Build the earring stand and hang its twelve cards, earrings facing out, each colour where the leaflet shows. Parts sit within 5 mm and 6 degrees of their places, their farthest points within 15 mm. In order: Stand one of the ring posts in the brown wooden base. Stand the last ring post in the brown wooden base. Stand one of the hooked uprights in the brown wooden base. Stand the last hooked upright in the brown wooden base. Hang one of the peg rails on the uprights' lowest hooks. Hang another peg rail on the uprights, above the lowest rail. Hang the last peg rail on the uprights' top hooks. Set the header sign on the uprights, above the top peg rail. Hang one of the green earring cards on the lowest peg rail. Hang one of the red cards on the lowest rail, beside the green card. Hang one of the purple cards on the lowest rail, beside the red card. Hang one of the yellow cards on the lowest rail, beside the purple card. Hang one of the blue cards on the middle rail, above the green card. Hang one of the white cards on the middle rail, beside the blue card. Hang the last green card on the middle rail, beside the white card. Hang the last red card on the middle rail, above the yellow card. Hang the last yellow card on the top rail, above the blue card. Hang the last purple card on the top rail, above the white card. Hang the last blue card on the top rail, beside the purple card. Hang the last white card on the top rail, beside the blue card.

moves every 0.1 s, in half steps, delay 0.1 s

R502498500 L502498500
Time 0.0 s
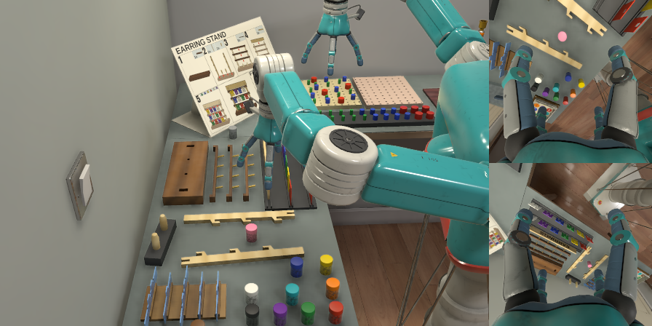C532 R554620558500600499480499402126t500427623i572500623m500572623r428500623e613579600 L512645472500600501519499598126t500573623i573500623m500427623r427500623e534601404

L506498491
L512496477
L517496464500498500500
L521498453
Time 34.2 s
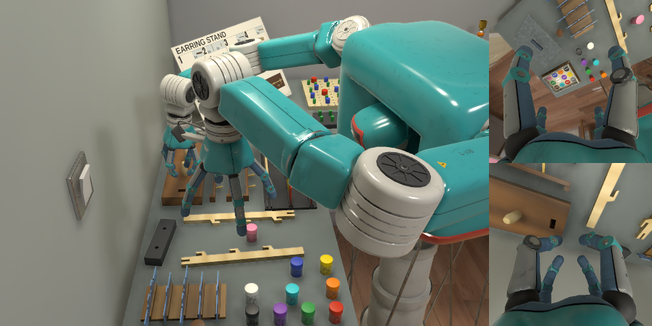C532 R456675509495600498457496410036t500475623i525500623m500525623r475500623e499623570 L491622410500600500471500596126t500573623i573500623m500427623r427500623e538582357

R509536398502472498500
R511536397502472498500
R509536398502472498500
R509534400502474498500
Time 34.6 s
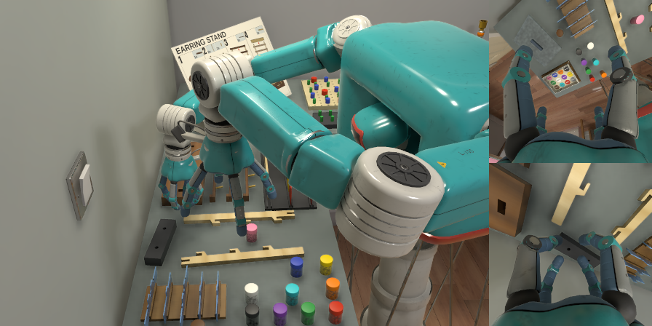C532 R458682489497600499475498403036t500475623i526500623m500525623r475500623e495627556 L491622410500600500471500596126t500573623i573500623m500427623r427500623e538582357

R509532406502476498500
R509524425502480498500
R506516450502486500500
R503508475500492500500
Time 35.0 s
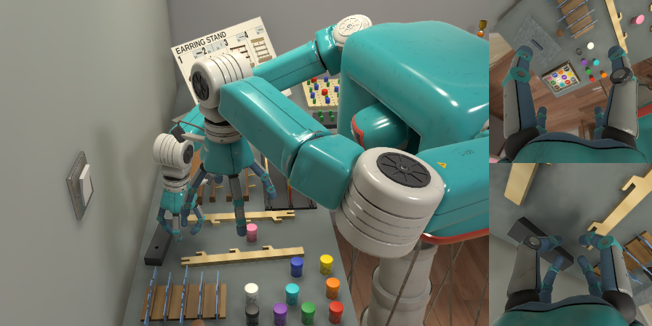C532 R460689471500600500491500400036t500475623i526500623m500525623r475500623e493630536 L491622410500600500471499596126t500573623i573500623m500427623r427500623e538582357

hold
hold
hold
R502496502
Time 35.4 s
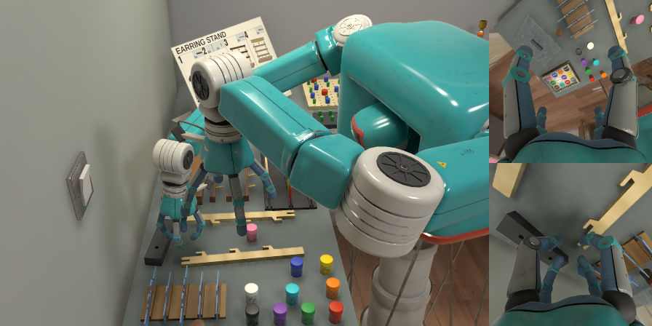C532 R460690469500600500493500400036t500475623i526500623m500525623r475500623e493630533 L491622410500600500471499596126t500573623i573500623m500427623r427500623e538582357

Rt500503500i510500500m500509500r498500500
Ri515500502m500514502
Ri515500502m500515502
Ri515500501m500515501
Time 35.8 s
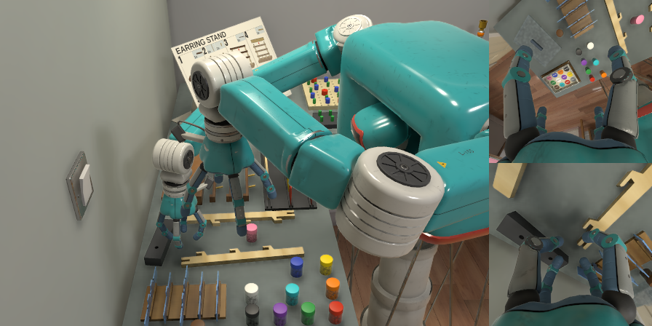C532 R460690469500600500493500400042t500477623i535500624m500533624r474500623e493630533 L491622410500600500471499596126t500573623i573500623m500427623r427500623e538582357

Ri515500500m500515500
Ri515500500m500515500
Ri515500499m500515499
Ri515500498m500512499
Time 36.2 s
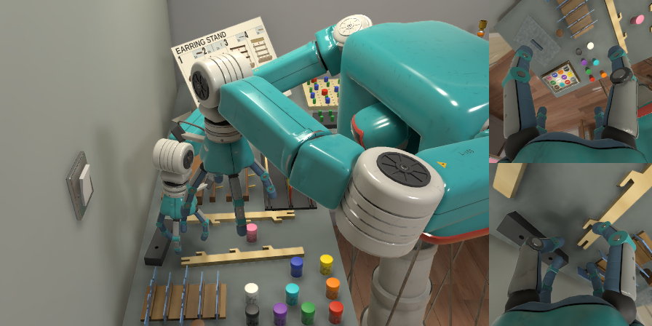C532 R460690469500600500493500400059t500478623i551500625m500550625r473500623e493630533 L491622410500600500471499596126t500573623i573500623m500427623r427500623e538582357

Ri515500497
Ri515500496m500504499
Ri515500495
Ri515500494
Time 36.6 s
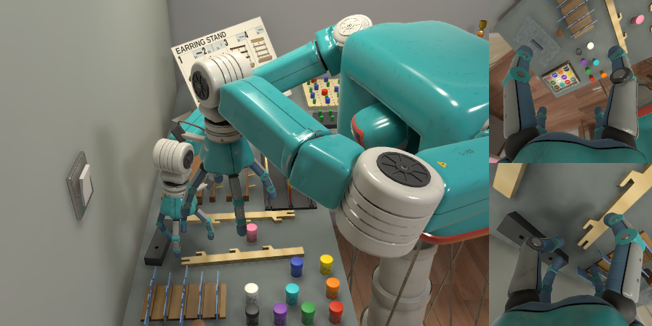C532 R460690469500600500493500400068t500478623i568500622m500559624r473500623e493630533 L491622410500600500471499596126t500573623i573500623m500427623r427500623e538582357

Ri514500493
Ri513500494
Ri510500495
hold
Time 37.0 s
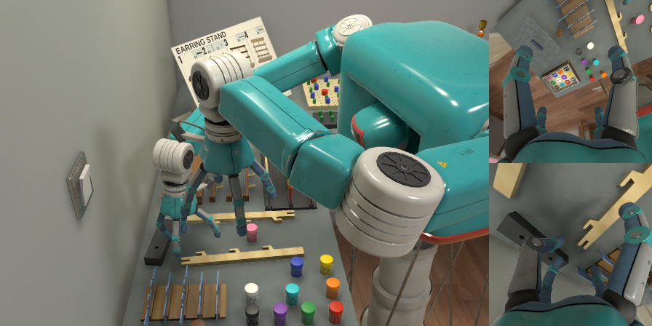C532 R460690469500600500493500400068t500478623i584500615m500560623r473500623e493630533 L491622410500600500471499596126t500573623i573500623m500427623r427500623e538582357

R502496500i506500497
Ri506500497
Ri506500497
Ri506500496
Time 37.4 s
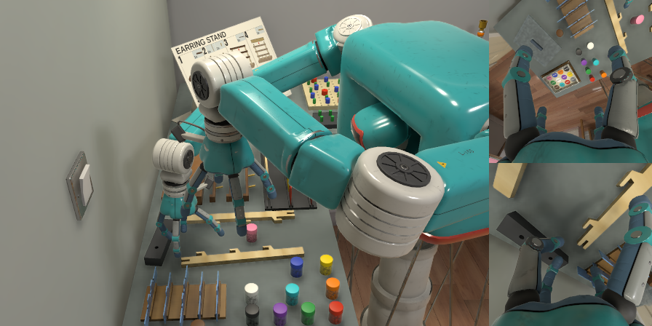C532 R460690469500600500493500400068t500478623i593500610m500560623r473500623e493630533 L491622410500600500471499596126t500573623i573500623m500427623r427500623e538582357

Ri505500496
hold
hold
hold
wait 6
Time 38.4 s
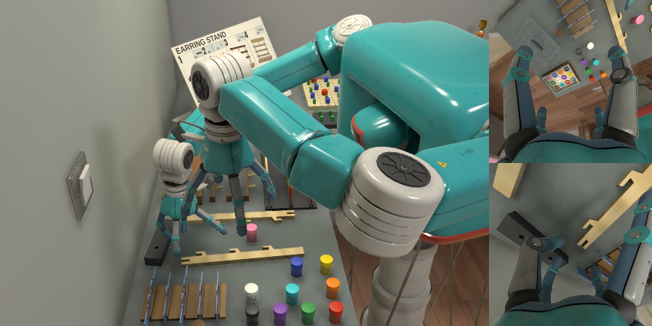C532 R460690469500600500493500400068t500478623i598500607m500560623r473500623e493630533 L491622410500600500471499596126t500573623i573500623m500427623r427500623e538582357

hold
R505514503
R509532504
R511542506
R509542504
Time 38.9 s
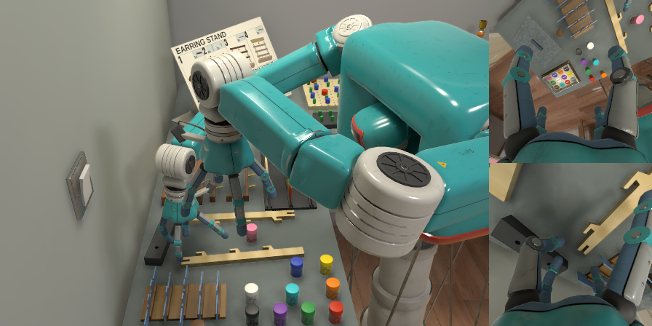C532 R461695470500600500493500400068t500478623i598500607m500560623r473500623e494632533 L491622410500600500471499596126t500573623i573500623m500427623r427500623e538582357

R507534503
R504524501
R502510502
hold
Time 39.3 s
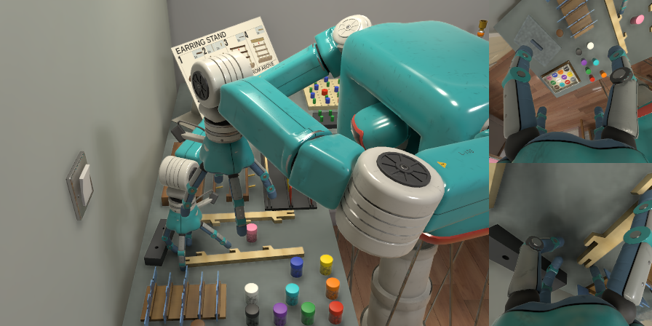C532 R462702470500600500493500400068t500478623i598500607m500560623r473500623e496636533 L491622410500600500471499596126t500573623i573500623m500427623r427500623e538582357

hold
Rm500493500
R500498500m500485501
Rm500485501
Rm500487501
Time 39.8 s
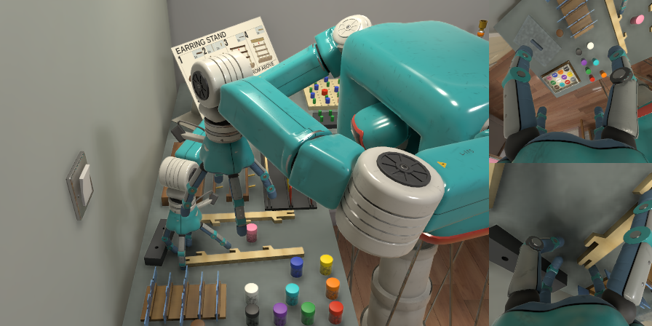C532 R462702470500600500493500400060t500478623i598500607m500552624r473500623e496636533 L491622410500600500471499596126t500573623i573500623m500427623r427500623e538582357

Rm500488501
Rm500489500
Rm500489500
Rm500488499
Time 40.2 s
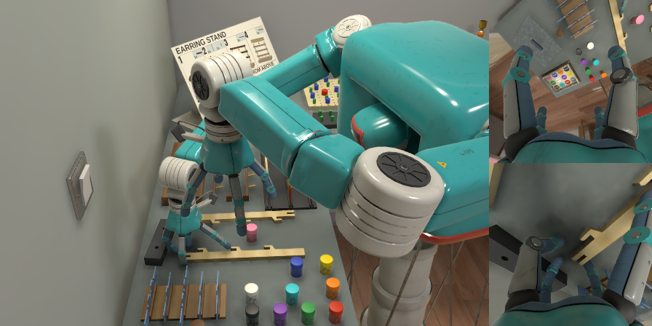C532 R462702470500600500493500400047t500478623i598500607m500539625r473500623e496636533 L491622410500600500471499596126t500573623i573500623m500427623r427500623e538582357

Rm500489499
Rm500489499
Rm500490499
Rm500491499
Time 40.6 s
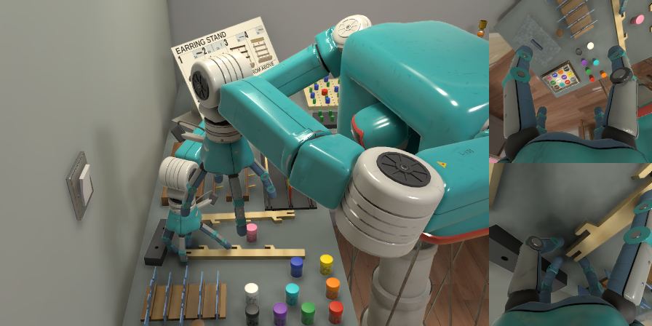C532 R462702470500600500493500400035t500478623i598500607m500527624r473500623e496636533 L491622410500600500471499596126t500573623i573500623m500427623r427500623e538582357

Rm500494499
Rt500505501m500494500
hold
Rt500505500
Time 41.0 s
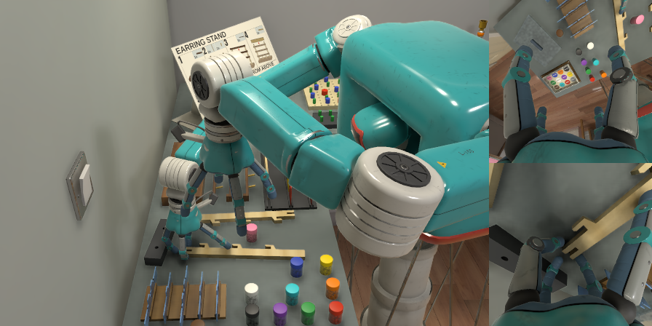C532 R462702470500600500493500400026t500480623i598500607m500519623r473500623e496636533 L491622410500600500471499596126t500573623i573500623m500427623r427500623e538582357

hold
Rm500498499
Rt500502499m500497498
Rt500503499m500495498
Rt500504499m500495498
Rm500494498
Rt500504499m500493498
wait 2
R502482502
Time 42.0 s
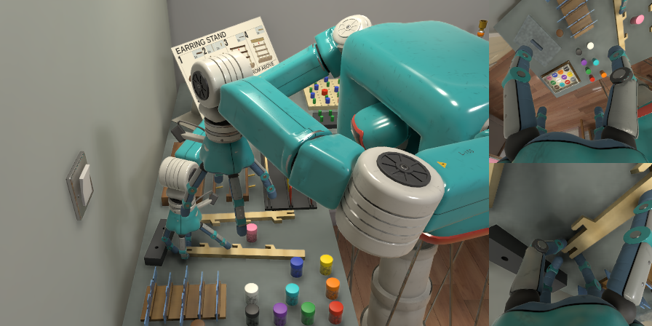C532 R462702470500600500493500400020t500483624i598500607m500517624r473500623e496636533 L491622410500600500471499596126t500573623i573500623m500427623r427500623e538582357

R504464501
R506446501502500500500
R510434500e486470511
R514418499e483462514
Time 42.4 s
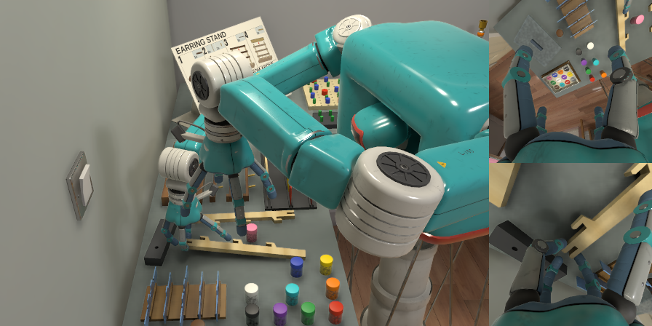C532 R462694470500600500493500400020t500483624i598500607m500517624r473500623e495634534 L491622410500600500471499596126t500573623i573500623m500427623r427500623e538582357

R518406500
R522398499
R523394501
R527396500
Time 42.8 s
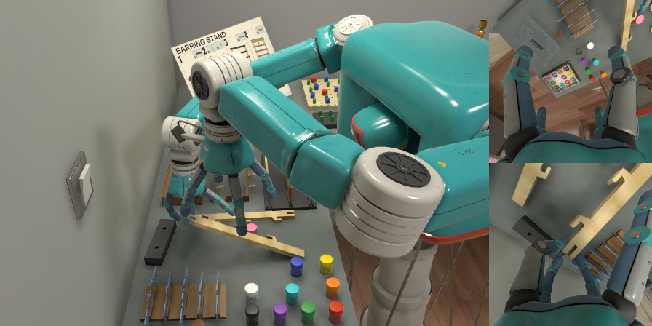C532 R466674470500600500493500400020t500483624i598500607m500517624r473500623e491625537 L491622410500600500471499596126t500573623i573500623m500427623r427500623e538582357

R531400500e485446505
R535406499e482422510
R536410498e484414510
R536412498e489418506
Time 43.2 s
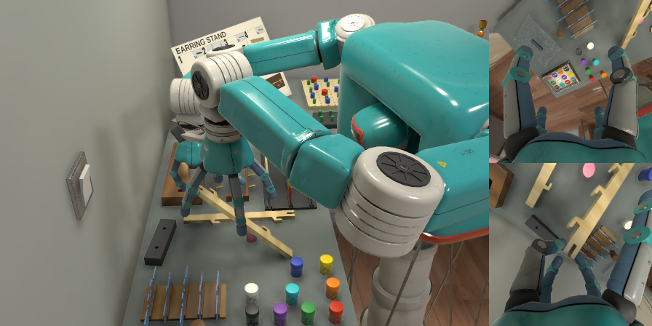C532 R472653469499600500493500400020t500483624i598500607m500517624r473500623e488613539 L491622410500600500471499596126t500573623i573500623m500427623r427500623e538582357

R536414498e494422501
R531414500e498422500 Le500496500
R522416499e500422500 Le502498500
R513420501e504432499
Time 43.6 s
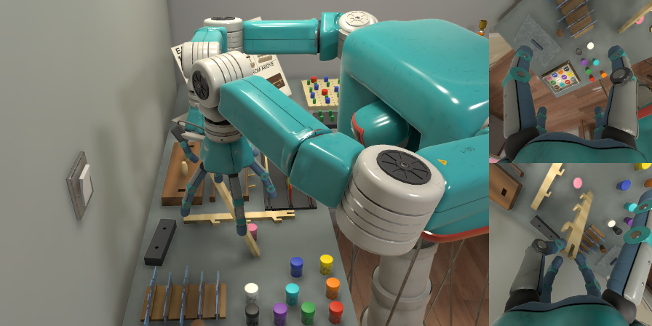C532 R478635469499600500493500400020t500483624i598500607m500517624r473500623e486595540 L491622410500600500471500596126t500573623i573500623m500427623r427500623e538582357

R504422501e506444499
R502434502500502500500e508446498
R503452505500504500500e509452502
R500476520500512500500e507474523
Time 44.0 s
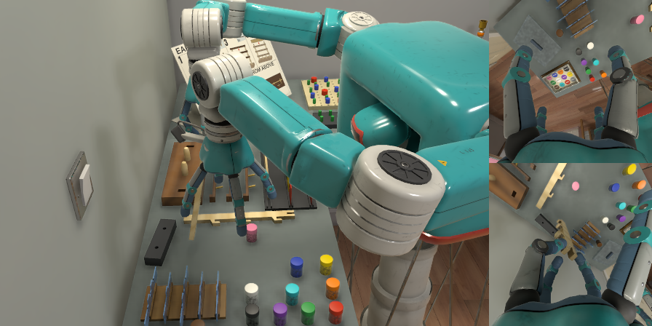C532 R479621469500600500492500400020t500483624i598500607m500517624r473500623e488582539 L491622410500600500471500596126t500573623i573500623m500427623r427500623e538582357

R499498541500518498500e506494538
R496510568500522498500
R496516587500526500500
R496514599500528500500
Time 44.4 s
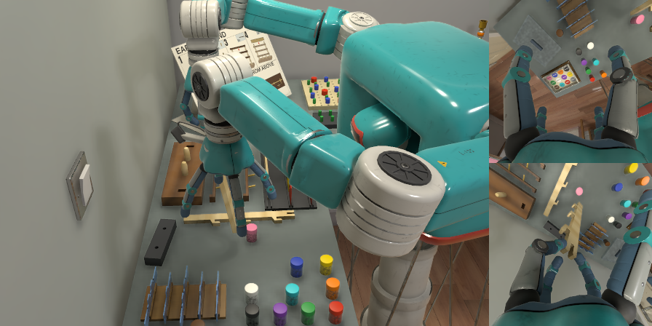C532 R478621480500600500479500402020t500483624i598500607m500517624r473500623e489579548 L491622410500600501471499596126t500573623i573500623m500427623r427500623e538582357

R496514607500530500500
R497510609500530500500
R497508609500530500500
R499504609500530500500
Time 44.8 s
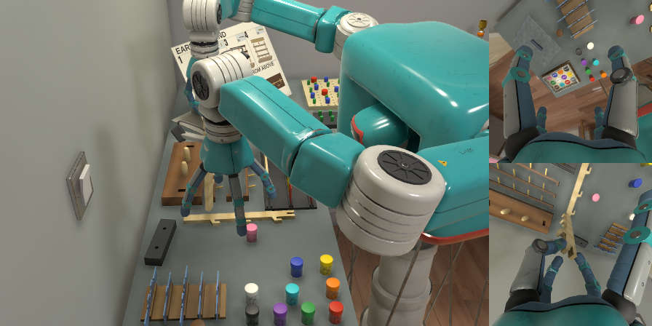C532 R477624503500600500458500409020t500483624i598500607m500517624r473500623e496581569 L491622410500600501471499596126t500573623i573500623m500427623r427500623e538582357

R499500609500532500500
R499496609500532500500
R497492609500532500500e574482570
R494488608500532500500e574478558
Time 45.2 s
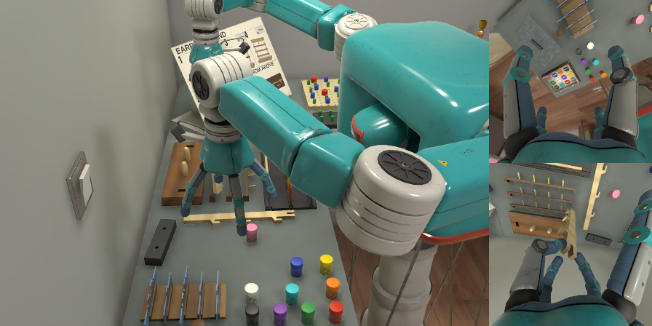C532 R476625526500600500438500422020t500483624i598500607m500517624r473500623e509580587 L491622410500600501471499596126t500573623i573500623m500427623r427500623e538582357

R494488608502534500500
R492486608502534500500
R490484608500534500500
R486484609500536500500
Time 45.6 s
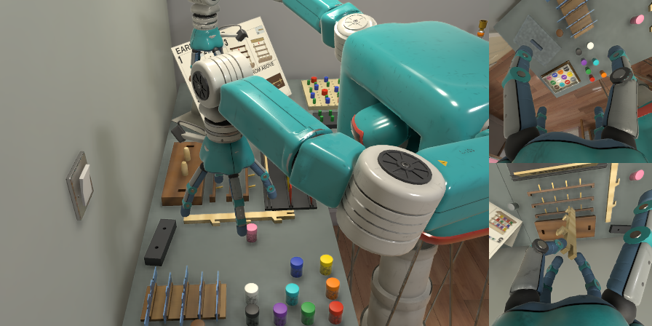C532 R474622549500600500420500440020t500483624i598500607m500517624r473500623e525576598 L491622410500600501471499596126t500573623i573500623m500427623r427500623e538582357

R484484608500536500500
R479484605500536500500
R475488603500536500500
R469492596500536500500
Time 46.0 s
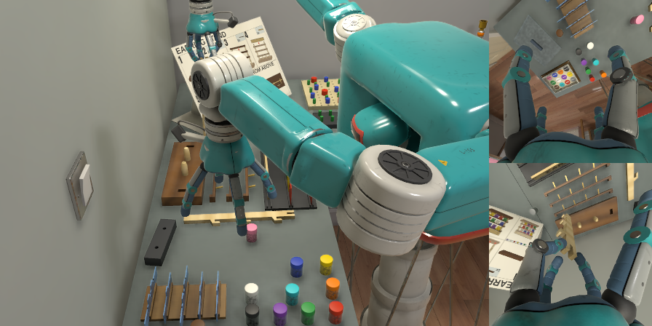C532 R470620573500600500407500463020t500483624i598500607m500517624r473500623e535574603 L491622410500600501471499596126t500573623i573500623m500427623r427500623e538582357

R467498587502534500500
R464504571502530502500
R463510557500526502500
R466512542500522500500
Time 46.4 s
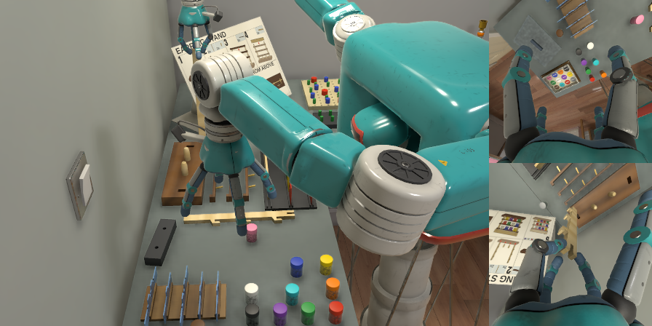C532 R463620590500600500401500486020t500483624i598500607m500517624r473500623e534575603 L491622410500600500471499596126t500573623i573500623m500427623r427500623e538582357

R470514531500518500500
R474512522502514502500
R481508516502512502500
R491502508
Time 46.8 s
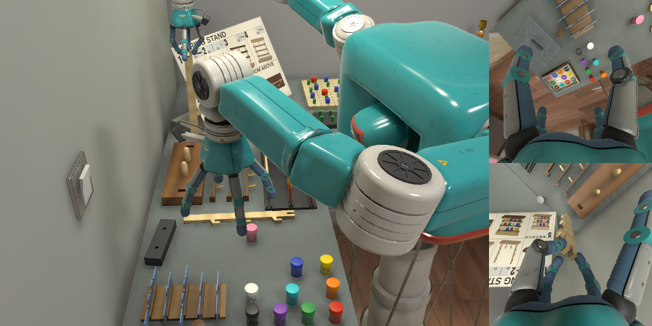C532 R456624596500600500400500499020t500483624i598500607m500517624r473500623e529578601 L491622410500600500471499596126t500573623i573500623m500427623r427500623e538582357

hold
hold
hold
hold
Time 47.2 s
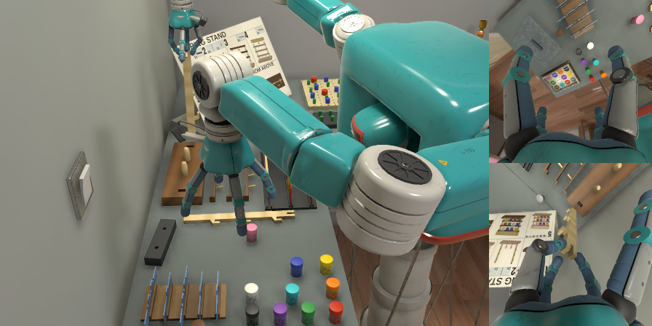C532 R456624597500600501400500501020t500483624i598500607m500517624r473500623e528579601 L491622410500600500471499596126t500573623i573500623m500427623r427500623e538582357

R500498490
R500498480498500500500
R500496471
R500496471
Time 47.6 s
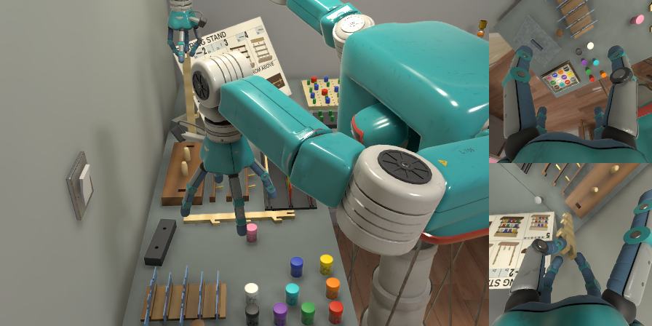C532 R455624593500600500400500501020t500483624i598500607m500517624r473500623e527579600 L491622410500600500471500596126t500573623i573500623m500427623r427500623e538582357

R499498474
R499498474
R500498473e493494495
R501498475
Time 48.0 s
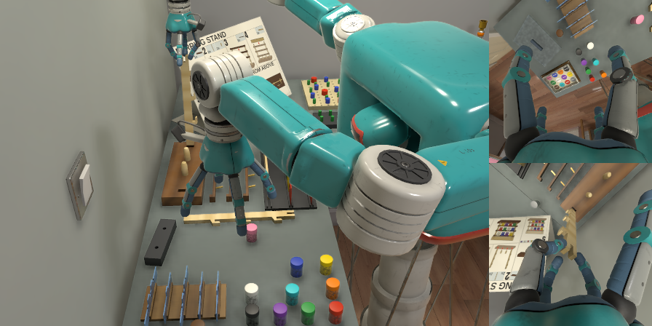C532 R455624588500600500400500501020t500483624i598500607m500517624r473500623e526579600 L491622410500600500471500596126t500573623i573500623m500427623r427500623e538582357

R500502482
R500508490
R502506498
hold
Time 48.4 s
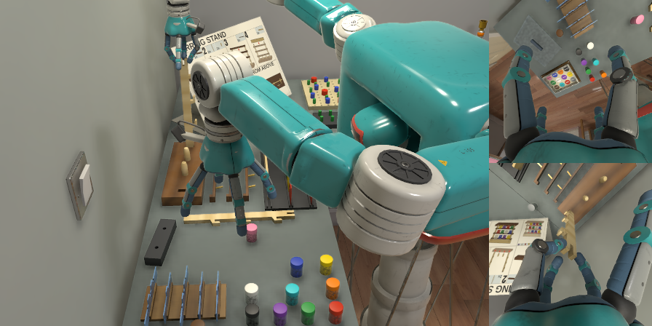C532 R454626585500600500400500501020t500483624i598500607m500517624r473500623e525579599 L491622410500600500471500596126t500573623i573500623m500427623r427500623e538582357

hold
R502498512
R501498522
R500498529
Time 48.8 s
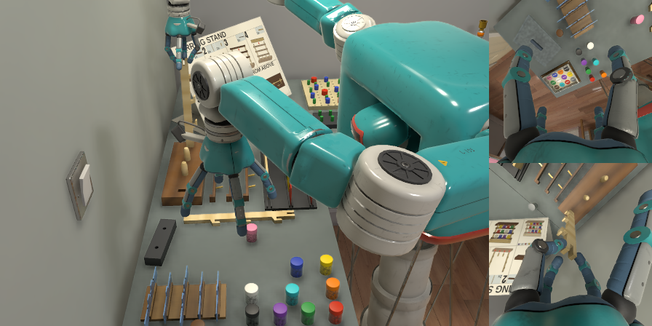C532 R454626587500600500400500501020t500483624i598500607m500517624r473500623e526579600 L491622410500600500471499596126t500573623i573500623m500427623r427500623e538582357

R500498529
R500500529
R502500528
R502500528
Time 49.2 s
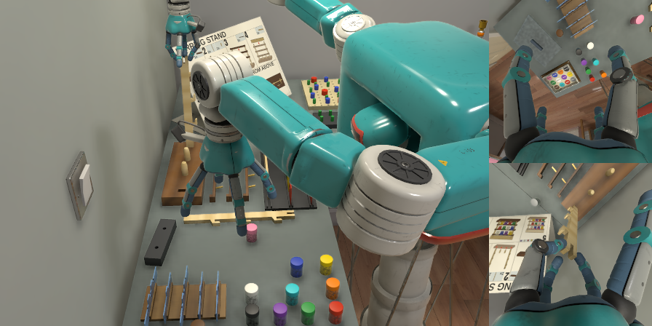C532 R454626592500600500400500501020t500483624i598500607m500517624r473500623e526579600 L491622410500600500471499596126t500573623i573500623m500427623r427500623e538582357

R501502524
R501502514
hold
R502498502
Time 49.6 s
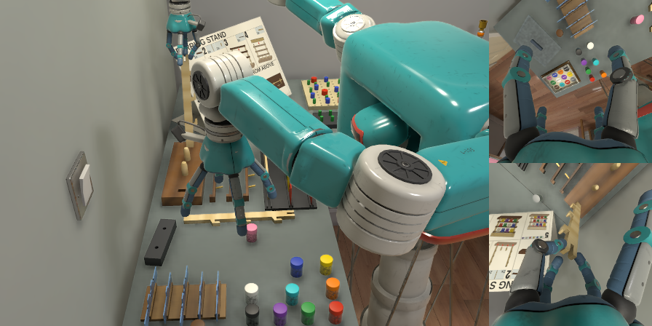C532 R454627596500600500400500501020t500483624i598500607m500517624r473500623e526579600 L491622410500600500471499596126t500573623i573500623m500427623r427500623e538582357

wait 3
R500498500502500500500
R500498492508500500500
R500498480515500501500
R501496467518500500500
